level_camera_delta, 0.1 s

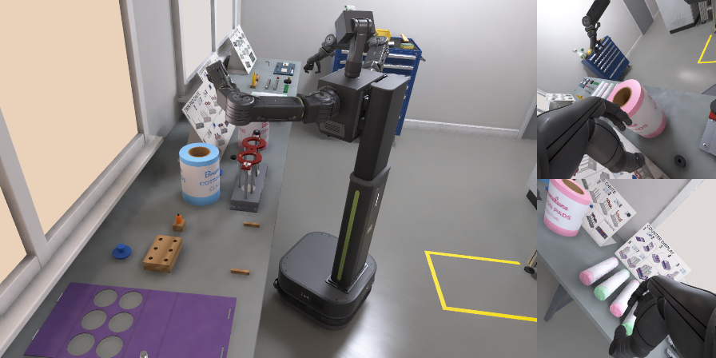R 283 689 2169, 0 100 0, -100 0 -6, 20, tips 14 16 91, 14 61 91, 5 36 62, -9 33 56, -18 33 50. L -117 669 1594, 0 100 -1, -52 -1 -85, 42, tips 13 -12 105, 20 -66 106, 5 -66 105, -8 -34 55, -18 -33 50. Base. Camera 1735, 3 55 84, 100 -5 0

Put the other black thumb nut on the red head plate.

R500500499500500500501t500499500i500500500m500500499r500501499l500500500 L500507500500500500501t500500500i500500500m500500501r500500499l500500500 B500500500
